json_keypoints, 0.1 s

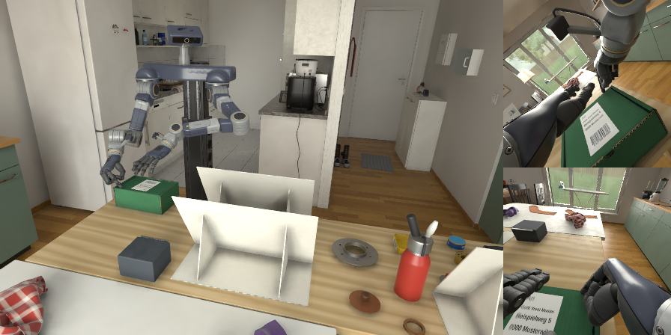R 671 -26 103, 14 49 -86, 97 -25 1, 0, tips 21 44 80, 17 47 124, 6 43 74, -10 40 66, -22 39 60. L 575 62 129, 32 -9 -94, -91 24 -33, 31, tips 66 -94 81, 23 -138 102, 3 -141 113, -17 -125 113, -38 -97 102. Base. Camera 1748 798 687, -91 -21 -36, -24 97 3
{"right": {"points": [654.1, -84.7, 206.3, 661.0, -23.7, 102.7, 680.4, -28.8, 102.9], "thumb": [20.7, 43.9, 80.3], "index": [17.5, 46.9, 124.2], "middle": [6.1, 43.4, 74.5], "ring": [-10.2, 39.8, 66.1], "little": [-22.0, 38.6, 59.9]}, "left": {"points": [537.3, 73.1, 242.1, 552.0, 68.5, 120.4, 598.6, 56.4, 137.2], "thumb": [65.9, -93.6, 81.4], "index": [23.5, -138.0, 102.3], "middle": [2.7, -141.2, 113.4], "ring": [-17.1, -125.1, 113.2], "little": [-37.5, -96.7, 102.5]}, "base": [0.0, 0.0, 0.000]}

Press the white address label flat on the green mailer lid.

{"right": {"points": [653.9, -83.1, 199.1, 659.4, -22.5, 95.2, 678.8, -27.6, 95.2], "thumb": [21.0, 43.8, 80.4], "index": [16.4, 52.8, 126.2], "middle": [6.2, 43.3, 74.8], "ring": [-10.2, 39.8, 66.0], "little": [-21.8, 38.7, 59.9]}, "left": {"points": [537.9, 73.3, 241.8, 553.8, 68.4, 120.5, 597.8, 57.0, 136.3], "thumb": [57.9, -103.6, 72.4], "index": [26.5, -143.0, 97.3], "middle": [4.7, -151.2, 104.4], "ring": [-17.1, -139.1, 102.2], "little": [-40.6, -117.7, 89.5]}, "base": [0.1, 0.1, 0.000]}
